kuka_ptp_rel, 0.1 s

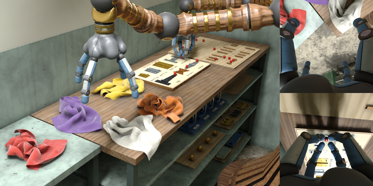R joints 48 73 -91 105 73 -93 -77, 664 -205 50, 0 0 -100, -69 73 0, 21, tips 0 -20 179, 20 0 179, 0 21 179, -21 0 179. L joints 19 78 61 80 -71 -115 -2, 520 800 259, 0 0 -100, 0 -100 0, 195, tips 0 110 179, 110 0 179, 0 -110 179, -110 0 179. Torso joints 277. Base. Camera -95 1694 746, 43 -79 -43, -87 -49 2

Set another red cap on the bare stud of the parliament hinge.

R: PTP_REL {A1 1.79, A2 0.81, A3 0.36, A4 1.27, A5 0.97, A6 -0.42, A7 -0.60}
L: PTP_REL {A1 -0.02, A2 0.03, A3 -0.04, A4 0.05, A5 -0.04, A6 -0.05, A7 -0.03}
